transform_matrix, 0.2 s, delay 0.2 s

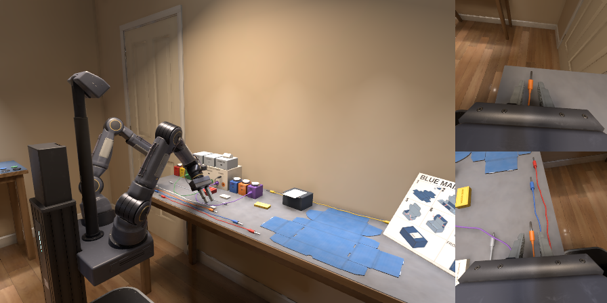R 439 -272 58, -3 -64 -77, -100 5 0, 27. L 447 305 58, 0 72 -69, 100 0 0, 27. Base. Camera -456 -1138 560, 75 63 -20, 64 -77 1
right matrix: -0.037 -0.999 -0.028 0.439 -0.764 0.046 -0.643 -0.272 0.644 -0.003 -0.765 0.058; gripper: 0.027
left matrix: -0.002 1.000 0.002 0.447 0.693 0.000 0.721 0.305 0.721 0.002 -0.693 0.058; gripper: 0.027
base: 0.000 0.000 0.000

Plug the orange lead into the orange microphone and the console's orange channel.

right matrix: -0.005 -1.000 -0.006 0.437 -0.764 0.008 -0.645 -0.282 0.645 0.001 -0.764 0.024
left matrix: 0.006 1.000 0.006 0.447 0.699 -0.009 0.715 0.315 0.715 0.000 -0.699 0.023
